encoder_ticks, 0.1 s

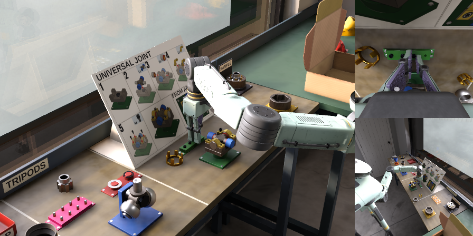R joints -37 104 87 97 -104 -91 -36, 731 -118 35, 0 0 -100, -43 -90 0, 8. Torso joints 619. Base. Camera 517 1250 876, 17 -86 -49, -98 -20 0
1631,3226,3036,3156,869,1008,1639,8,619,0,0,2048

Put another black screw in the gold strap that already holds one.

1631,3231,3030,3153,864,1002,1640,7,619,0,0,2048
